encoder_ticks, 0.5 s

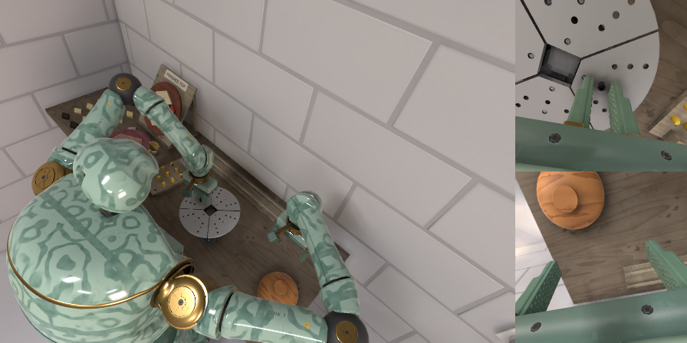R joints 130 71 -110 124 138 -111 95, 409 -320 192, 0 0 -100, 13 99 0, 99. L joints 131 13 -120 116 129 -70 112, 396 37 128, 0 1 -100, -7 100 1, 19. Torso joints 258. Base. Camera -29 -420 992, 58 33 -75, 59 -80 10
3529,2852,793,3455,3616,787,3124,99,3536,2195,680,3363,3516,1256,3326,19,258,0,0,2048

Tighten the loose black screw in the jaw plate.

3529,2852,793,3455,3616,787,3124,99,3538,2194,679,3365,3512,1259,3344,0,258,0,0,2048
